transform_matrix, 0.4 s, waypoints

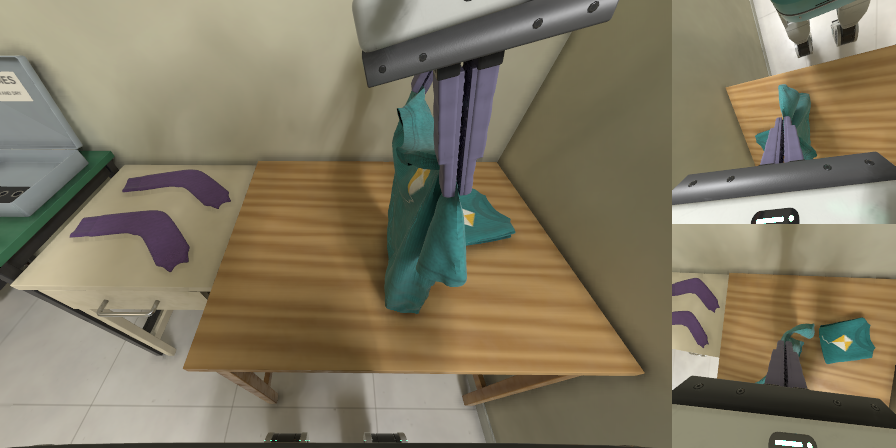R 601 -142 383, 25 20 -95, -2 -98 -21, 2. L 346 -119 383, 3 -29 -96, 9 95 -29, 3. Base. Head 0 49. Camera 148 0 542, 66 0 -75, 0 -100 0
right matrix: 0.968 -0.019 0.251 0.601 -0.072 -0.977 0.201 -0.142 0.241 -0.212 -0.947 0.383; gripper: 0.002
left matrix: -0.996 0.087 0.029 0.346 0.075 0.953 -0.294 -0.119 -0.053 -0.291 -0.955 0.383; gripper: 0.003
base: 0.000 0.000 0.000
head: 0.001 0.851

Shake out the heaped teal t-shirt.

right matrix: 0.967 -0.015 0.252 0.605 -0.072 -0.973 0.219 -0.102 0.242 -0.230 -0.943 0.341; gripper: 0.000
left matrix: -0.996 0.087 0.032 0.350 0.073 0.953 -0.295 -0.078 -0.056 -0.291 -0.955 0.341; gripper: 0.005
base: 0.000 0.000 -0.001
